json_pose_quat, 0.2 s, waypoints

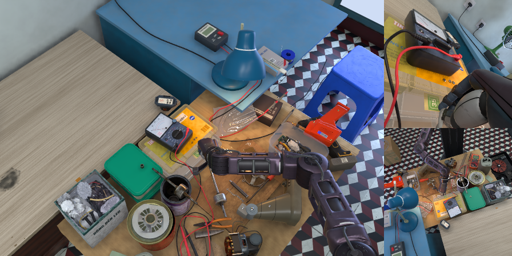R 609 -307 82, 14 -10 -98, 83 -53 17, 0, tips 11 38 103, 17 45 106, 3 46 104, -10 40 102, -24 42 92. Camera 246 240 1244, 33 -44 -84, -76 -65 4
{"arm": {"position": [0.609, -0.307, 0.082], "rotation": [0.077, 0.875, 0.477, 0.040], "gripper": 0.000, "thumb": [0.011, 0.038, 0.103], "index": [0.017, 0.045, 0.106], "middle": [0.003, 0.046, 0.104], "ring": [-0.010, 0.040, 0.102], "little": [-0.024, 0.042, 0.092]}}

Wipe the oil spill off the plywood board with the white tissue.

{"arm": {"position": [0.607, -0.312, 0.109], "rotation": [0.078, 0.875, 0.476, 0.041], "gripper": 0.001, "thumb": [0.014, 0.046, 0.098], "index": [0.017, 0.036, 0.102], "middle": [0.003, 0.044, 0.103], "little": [-0.023, 0.042, 0.092]}}
